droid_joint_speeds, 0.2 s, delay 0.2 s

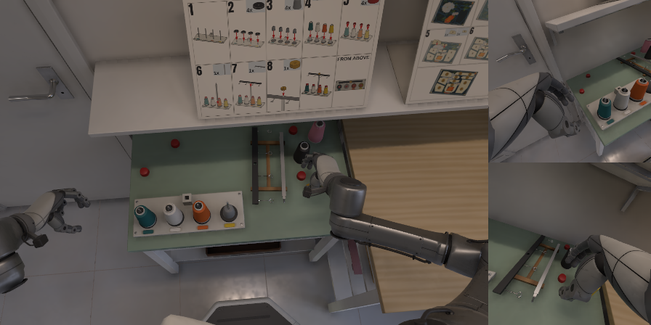R joints 22 55 -64 116 0 -56 98, 545 -220 870, 10 26 -96, 98 -18 5, 53, tips 13 16 134, 26 85 135, 6 85 136, -11 44 71. L joints 0 91 -45 123 25 -15 76, 454 400 954, -3 -34 -94, -100 9 0, 47, tips 13 -19 134, 26 -82 135, 7 -82 135, -11 -44 71. Torso joints 849. Base. Camera 151 -5 1884, 41 -3 -91, -8 -100 0

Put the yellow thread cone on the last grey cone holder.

[0.03, 0.23, 0.01, -0.29, 0.31, 0.46, -0.15, 0.49, 0.000, 0.000, 0.000, 0.000, 0.000, 0.000, 0.000, 0.000, 0.000, 0.000, 0.000, 0.000, 0.00, 0.00, 0.00, 0.00, 0.00, 0.00, 0.00, 0.55, 0.000, 0.000, 0.000, 0.000, 0.000, 0.000, 0.000, 0.000, 0.000, 0.000, 0.000, 0.000, 0.001, 0.000, 0.000, 0.00]
